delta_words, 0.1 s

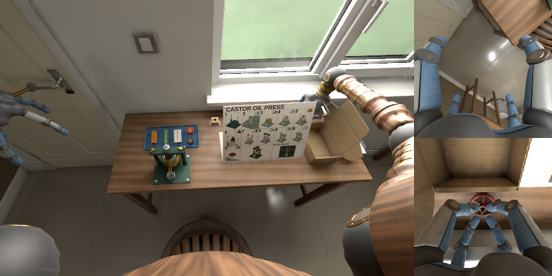R 562 804 664, -1 100 5, -74 -4 67, 30, tips 0 -25 179, 25 0 178, 0 24 179, -25 0 179. L -631 539 363, 0 100 0, 100 0 5, 195, tips 0 110 179, 110 0 179, 0 -110 179, -110 0 179. Base. Camera 855, 0 84 54, 100 0 0

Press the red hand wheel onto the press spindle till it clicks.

R down 17 tipaway 0 close 1t500500500i500500500m500500500r500500500 L right 0 B500500500
